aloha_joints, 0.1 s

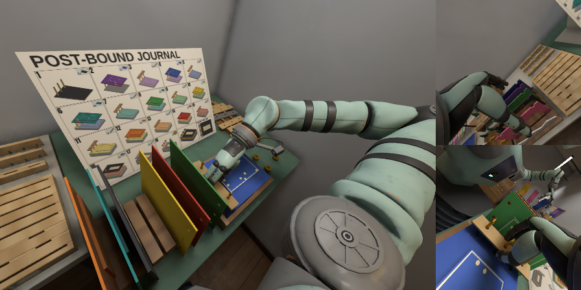R joints 95 123 -88 137 -41 65 75, 328 -252 86, -2 27 -96, -6 96 27, 23, tips 14 22 104, 17 58 105, 3 57 106. L joints 91 105 -31 134 131 -105 92, 430 270 233, 0 0 -100, -100 0 0, 81, tips 13 10 103, 18 -89 104, 3 -90 105. Torso joints 111. Base. Head -44 32. Camera 221 -63 412, 41 -59 -69, -66 -72 22
[1.594, 1.835, -0.545, 2.333, 2.291, -1.834, 1.612, 1.00, 0.013, 0.010, 0.103, 0.018, -0.089, 0.104, 0.003, -0.090, 0.105, 1.662, 2.144, -1.529, 2.389, -0.721, 1.126, 1.309, 0.28, 0.014, 0.022, 0.104, 0.017, 0.058, 0.105, 0.003, 0.057, 0.106, 0.111, 0.000, 0.000, 0.000, -0.772, 0.550]

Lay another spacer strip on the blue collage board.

[1.595, 1.833, -0.545, 2.333, 2.292, -1.836, 1.615, 1.00, 0.013, 0.010, 0.103, 0.018, -0.089, 0.104, 0.003, -0.090, 0.105, 1.650, 2.140, -1.561, 2.379, -0.690, 1.116, 1.254, 0.09, 0.015, 0.039, 0.098, 0.017, 0.048, 0.102, 0.003, 0.049, 0.103, 0.111, 0.000, 0.000, 0.000, -0.772, 0.550]
